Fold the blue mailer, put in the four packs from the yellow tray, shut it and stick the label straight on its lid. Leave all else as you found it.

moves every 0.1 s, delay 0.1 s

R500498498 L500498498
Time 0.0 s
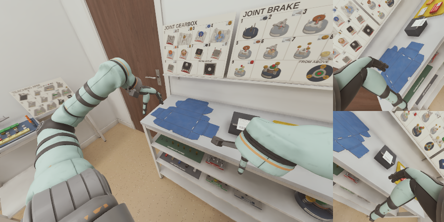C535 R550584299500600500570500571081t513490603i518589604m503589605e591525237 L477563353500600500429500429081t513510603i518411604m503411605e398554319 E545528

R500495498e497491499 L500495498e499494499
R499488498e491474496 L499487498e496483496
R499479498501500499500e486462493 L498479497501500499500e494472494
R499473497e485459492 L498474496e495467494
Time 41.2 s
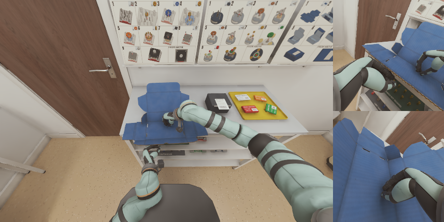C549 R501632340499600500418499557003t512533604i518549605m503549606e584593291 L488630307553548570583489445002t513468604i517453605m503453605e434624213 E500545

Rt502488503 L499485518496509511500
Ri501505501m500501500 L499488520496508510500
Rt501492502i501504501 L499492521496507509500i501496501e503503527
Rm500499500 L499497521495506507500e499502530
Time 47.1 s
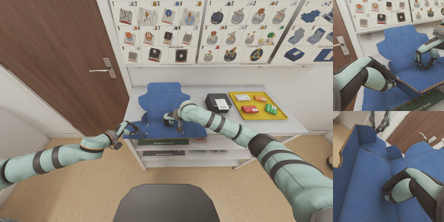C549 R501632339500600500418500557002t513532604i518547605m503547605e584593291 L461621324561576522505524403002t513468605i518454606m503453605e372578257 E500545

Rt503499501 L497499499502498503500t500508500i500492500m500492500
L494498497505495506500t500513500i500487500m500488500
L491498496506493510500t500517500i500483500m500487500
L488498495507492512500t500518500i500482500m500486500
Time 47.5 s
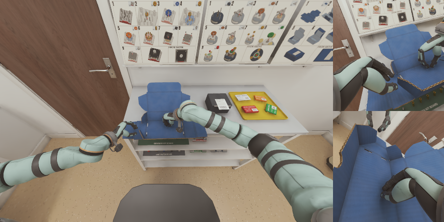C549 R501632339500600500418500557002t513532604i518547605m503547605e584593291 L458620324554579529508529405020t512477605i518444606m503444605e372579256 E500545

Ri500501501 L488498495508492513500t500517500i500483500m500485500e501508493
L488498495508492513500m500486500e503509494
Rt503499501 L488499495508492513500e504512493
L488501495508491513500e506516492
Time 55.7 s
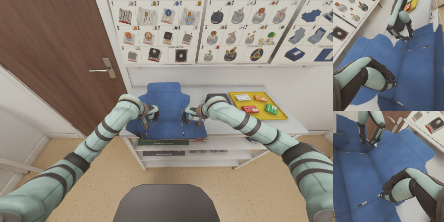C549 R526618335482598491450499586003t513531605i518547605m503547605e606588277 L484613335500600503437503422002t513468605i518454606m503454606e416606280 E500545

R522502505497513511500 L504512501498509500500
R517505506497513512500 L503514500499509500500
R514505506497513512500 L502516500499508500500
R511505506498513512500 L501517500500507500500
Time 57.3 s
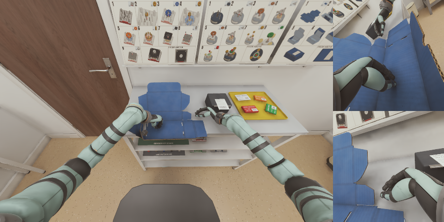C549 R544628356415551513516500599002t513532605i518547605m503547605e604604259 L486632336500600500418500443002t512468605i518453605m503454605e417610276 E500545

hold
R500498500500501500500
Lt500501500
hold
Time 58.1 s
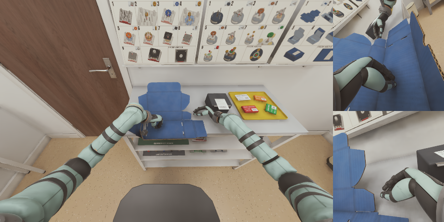C549 R542629359414549513516503599002t513532605i518547605m503547605e602605262 L486632336500600500418500443002t512468604i518454605m503453605e417610276 E500545

R484503499490499500500
R486503494491497501500
R491502490493495501500
R497498486497493502500t500499500
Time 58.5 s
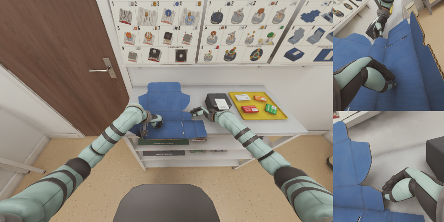C549 R536631357413549504514517597001t513533605i518547605m503547605e601604266 L486632336500600500418500443002t513468604i518454605m503454605e417610276 E500545

R499495484499491502500
R498493484500490500500
R494492485500492499500t500498500
R491491486500494499500 Lm501499500
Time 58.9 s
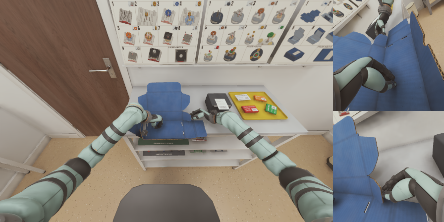C549 R534629350413548491501520598001t513533604i518547605m503547605e604602265 L486632336500600500418500443002t513468604i518454605m503454605e417610276 E500545

R487491488500498497500 Lt501499501
R485492489500504494500t500497500
R483493491501508492500 Lt501498500i500501500m500501500
R481494494503509490500 Lt501494498i500505499m499503499
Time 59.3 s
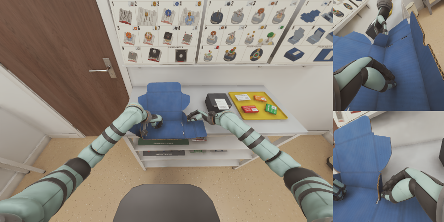C549 R529626345416553490501520598002t513533604i518547605m503547605e606600264 L486632336500600500418500443002t513468605i518453605m504453605e417610276 E500545

R482496497505508491500t500498501
R485497499505507492500t500500501i500500501 Lt500496499i500502499m500501500
R490498500503506494500t500501501 Lt500498499
R497498501501504496500t500502500 Lt500499500i500499500
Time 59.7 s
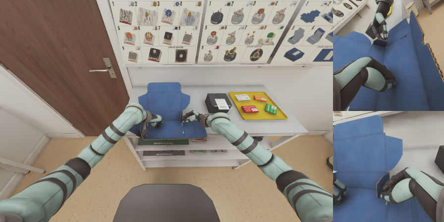C549 R523625343423564504515513598004t512530605i518547605m503547605e601605263 L486632336500600500418500443000t513466604i518457605m503455604e417610276 E500545

R508496502499500498500 Lt500502501i500497501m500498501
R520493502496497500500
R526492501494497501500 Lt499502501
R524491501494499502500 Lt499503501
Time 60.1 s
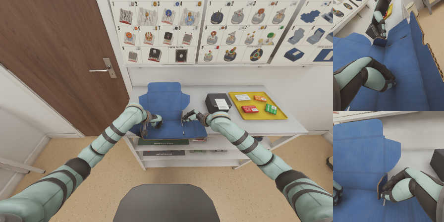C549 R526623343426567504517514597002t513532605i518547606m503547605e603604264 L486632336500600500418500443000t513467604i518455605m504454605e417610276 E500545

R520494497498501502500 Li500498501m499498501
R516501490503502502500
R516506483508504503500
R519510477511506504500 Li500497501
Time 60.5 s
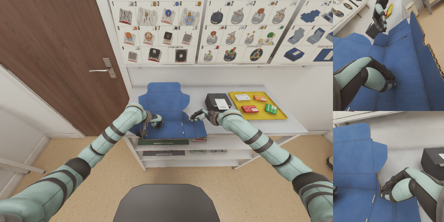C549 R535622341424564503518517597002t512532605i518547606m503547605e610599259 L486632336500600500418500443001t513468604i518454605m503454605e417610276 E500545

R520511473511507506500
R518512469511507506500
R512512466509508506500 Lt500502501m500498501
R504511464505509507500
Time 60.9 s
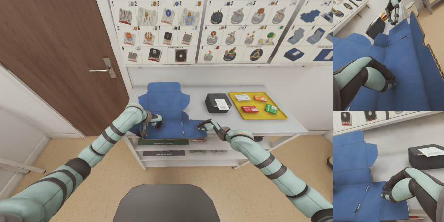C549 R544626330420557520526502596002t512532605i518547606m503547605e611605236 L486632336500600500418500443001t512468604i518455605m503454605e416610276 E500545

R500509467503508506500 Li500496501
R499507473502507505500 Lm500497500
R494507482501505503500 Lt500503501i500496500
R485508493 Lm501498500
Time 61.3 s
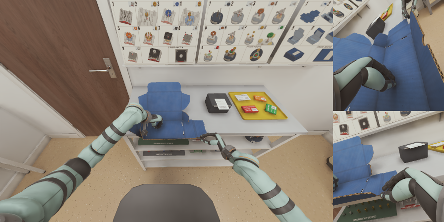C549 R545630316419548534538499592002t512532605i518547606m503547605e602609213 L486632337500600500418500443001t512467604i517454605m503453605e417610277 E500545

R479507501499499501500 Lm500501500
R478505506499497500500 Lt501504501m500502500
R483500511499494498500 Li500499501
R493493515499491498500 Lt501504501i500500501
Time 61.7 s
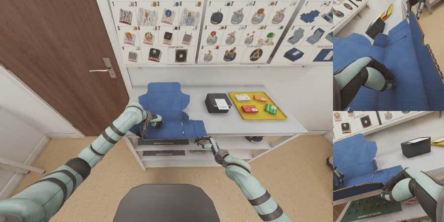C549 R537633315418547533538500593002t512532605i518547606m503547605e594614212 L486632336500600500418500443003t512467604i518451605m503452605e417610277 E500545

R499489517499488497500 L500508500
R498487518499487496500 Lt501504501i501500500
R495487518499489496500i500500499m500501501 Li501500500
R491489516499491496500
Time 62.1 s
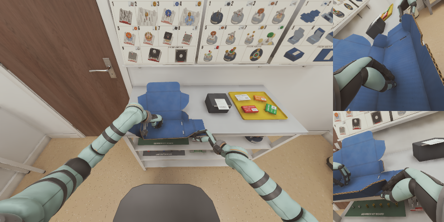C549 R534630321416551519522500598002t512532605i517546606m503546605e606609228 L486632337500600500418500443003t512468605i517453605m503453605e417610276 E500545

R487491513499494495500 L499508499500501500500
R484491511499498494500i501503501
R481493507499501495500
R481496504499503495500 Lt502503501
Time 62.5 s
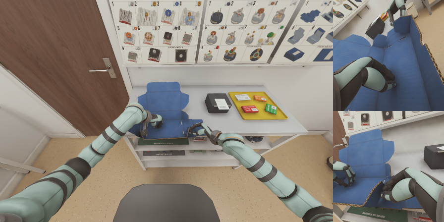C549 R529626327419558511513500599002t513532605i517545604m503547605e607607241 L486632337500600500418500443003t512468604i518453605m503453605e417610276 E500545

R483497501500504495500i500502501
R486497499500503495500i500500501 Li500501500
R496496498503500494500i500499500
R511492499507495493500t501499500
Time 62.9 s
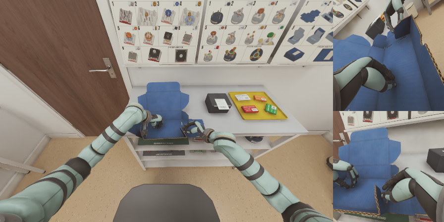C549 R523625328424564514518500598003t512532604i518548606m503547605e598614243 L486632337500600500418500443003t512468604i518453605m503453605e417610276 E500545

R520490499510491491500t501499500
R521491499511491489500
R518492499510493489500
R513493500508495491500 Lt502502501i499500500
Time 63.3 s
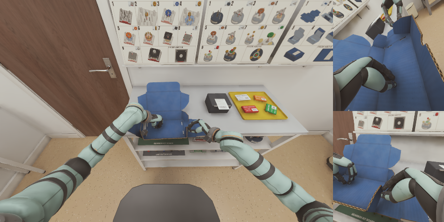C549 R530622327432572516506484599002t513532604i518546605m503547605e607607243 L486632337500600500418500443003t512469604i518453605m503453605e416610276 E500545

R508495500505496494500
R503497500
Lt503502501
hold
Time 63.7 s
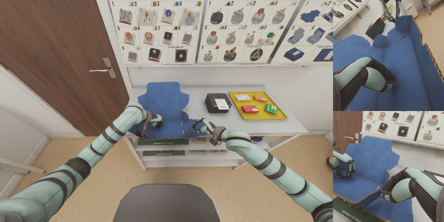C549 R534620327438577518498476597002t513532604i518547605m503547605e612602244 L486632337500600500417500443002t512468604i517453605m503453605e417610276 E500545

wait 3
R499500502 Li500501500
hold
hold
Lt504502501i501500500
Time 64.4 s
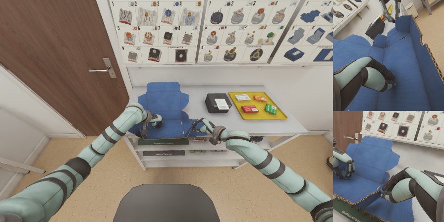C549 R534621327438577518499476597002t513532604i518547605m503547605e612602244 L486632337500600500418500443002t513468605i518454606m503453605e417610276 E500545

hold
Rt500497500i500503500m500503500
R500497502499498496500t500492500i500509500m500508500
R501494504498496492500t500486500i500514500m500512500
R501492505496495489500t500484500i500516500m500512500
R501491506495494486500m500512500
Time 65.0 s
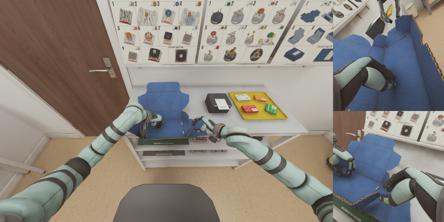C549 R534619328444582514493479597021t513522605i518557605m503556605e614599248 L486632337500600500418500443002t513468605i518453606m503453605e417610276 E500545

R501491507495493485500 Li499500499
R501491507495492485500
R501491507495491486500
R501491507496490487500
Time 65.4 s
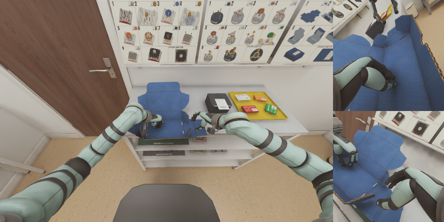C549 R536616331463593502478489597039t513514604i518565605m503566605e616590262 L486632337500600500418500443002t513468605i517454605m503453605e417610276 E500545

R500492507498488488500 Li500500501
R498493507499487490500
R497495506501485493500 Lt502503500
R497496506502484495500
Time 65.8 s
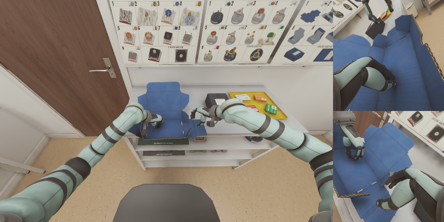C549 R536614333480598494459497591040t513513604i518565605m503566605e615581272 L486632337500600500418500443002t513468605i517454605m503453605e417609276 E500545

R497497505502484496500
R496498505502484498500 Li501499500
R496498504503483499500
R496498504503483499500 Lt502501501
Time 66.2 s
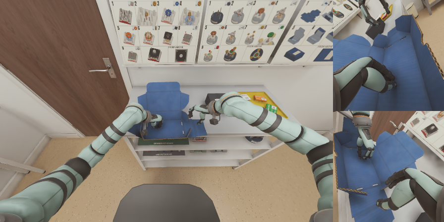C549 R535613336486599493437496578040t513513604i518565605m503566605e614578276 L486632336500600500418500443003t513469604i518454605m503453605e417610276 E500545

R496499505503483498500
R496499505503483498500 Li500498500
R496498504502484499500
R496499504502484499500
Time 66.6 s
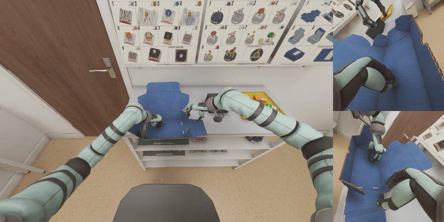C549 R533613338490599495419495558040t513513604i518565605m503566605e612577280 L486632336500600500418500443002t513468604i518453605m503453605e417610276 E500545

R496499505503483498500
R496498505503483498500 Li500500501
R496498505503484498500
R496499504503484499500
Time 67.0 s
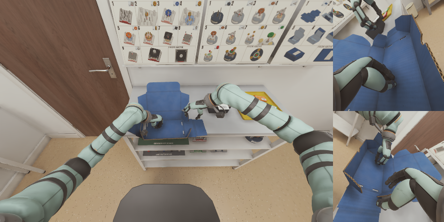C549 R532613340494600497406495535040t513513604i518565605m503566605e608577284 L486632336500600500418500443002t513468604i518453605m503453605e417610276 E500545

R497499505503483499500
R496499505502483498500 Lt501501501
R496498504503484498500
R496498504503484498500
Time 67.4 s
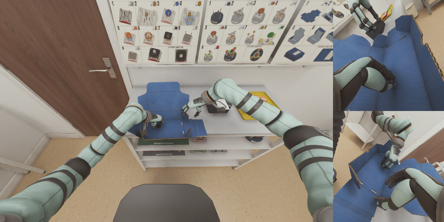C549 R530613342496600500400496509040t513513604i518565605m503566605e603577288 L486632336500600500418500443002t513468604i518454605m503453605e417610276 E500545

R496499505503483498500
R496499505503483498500 Li500499500
R497499504503484498500
R497500504502484498500 Lt501502501
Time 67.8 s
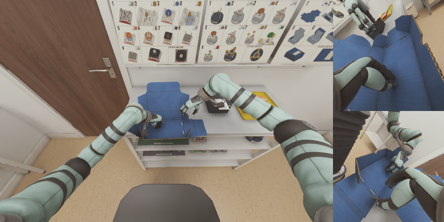C549 R529612344499600504401499483040t513513604i518565605m503566605e598576293 L486632336500600500418500443002t513468605i518453605m503453605e417610276 E500545

R497505503502487499500 Li500499500
R497508503502491499500
R499506501501495499500
Lt501503501
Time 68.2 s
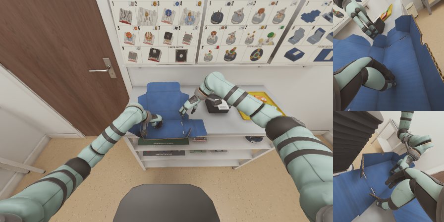C549 R528615346500600506406502466040t513513604i518565605m503566605e593576297 L486632336500600500418500443001t513467605i518453605m503453605e417610276 E500545

hold
hold
R500504501 Lt501504501i500501500
R500509501
R500513500
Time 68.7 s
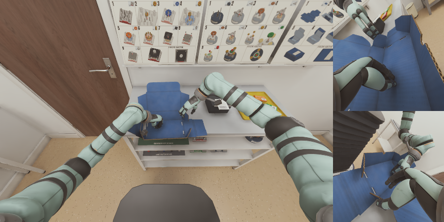C549 R528616346500600507406502465040t513513604i518565605m503566605e592577297 L486632336500600500418500443002t513467605i518453605m503453605e417610276 E500545

R500515500
R500516500
R500516500
R499513500
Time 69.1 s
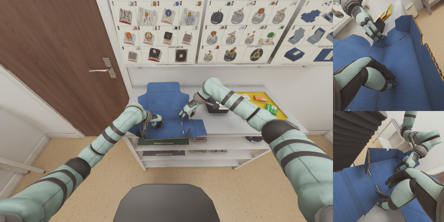C549 R528623346500600506406502465040t513513604i518565605m503566605e591580295 L486632336500600500418500443002t513468605i518453605m503453605e417610276 E500545

R500510500
R500505500
hold
hold
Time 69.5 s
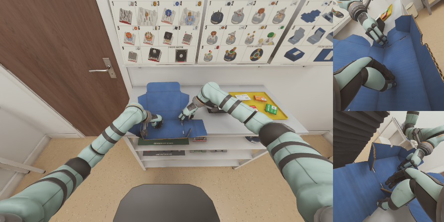C549 R528628346500600507406502465040t513513604i518565605m503566605e590583295 L486632336500600500418500443002t513468605i518453605m503453605e417610276 E500545

R500499500t500504500i500497500m500497500 Lt501504501
Rt500506500i500495500m500495500
Rm500495500
Rt500505500i500495500m500495500
Rt500504500i500495500m500495500
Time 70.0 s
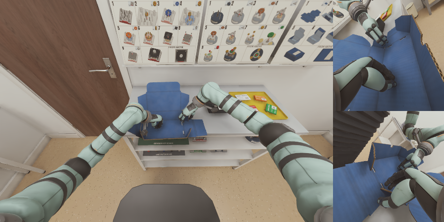C549 R528628346500600507406502465030t513519604i518561605m503561605e590583295 L486632336500600500418500443002t513468605i518454605m503453605e417610276 E500545

Rt500504500i500495500m500495500
Rt500504500i500495500m500495500
Rt500504500i500495500m500494500
Rt500504500i500495500m500494500
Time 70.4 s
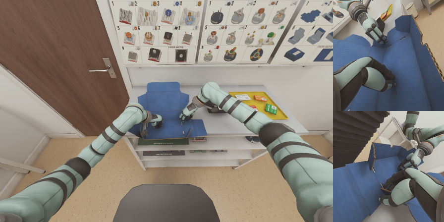C549 R528628346500600507406502465019t513523605i518555605m503555606e590583295 L486632336500600500418500443002t513468605i518454605m503453605e417610276 E500545

Rt500504500i500495500m500494500
Rt500504500i500494500m500494500
Rt500505500i500494500m500494500
Rt500505500i500494500m500494500
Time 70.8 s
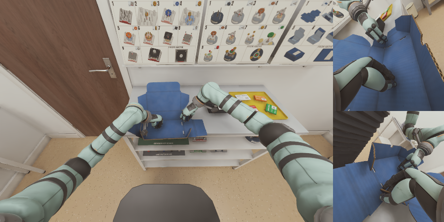C549 R528628346500600507406502465008t513528605i518549606m503548606e590583295 L486632336500600500418500443002t513468605i518454605m503453605e417610276 E500545

Rt500503500i499494500m500498500
Rt501510496i499494497m500495497
Rt502520491i499488493m501492494
Rt503527486i499484490m501488493
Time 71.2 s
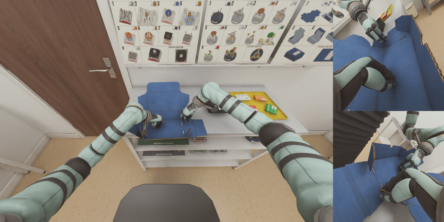C549 R528628346499600507406502465001t513531604i518543605m503547606e590582295 L486632336500600500418500443002t513468604i518454605m503453605e417610276 E500545

Lt501505501
Rt503524488i497485492m500487494
Ri499484492
hold
R501500500500501499500 Li500499500
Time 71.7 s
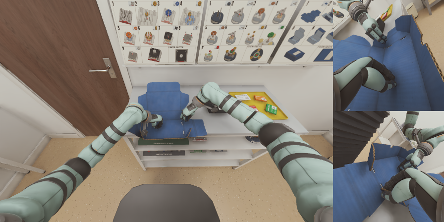C549 R527628346499600507406501465000t513533603i518543604m505546606e590583295 L487632336500600500418500443002t513468604i518454605m503453605e417610276 E500545

R499500499501505500500
R496500497502509500500
R494501495503513500500
R492502494504516501500
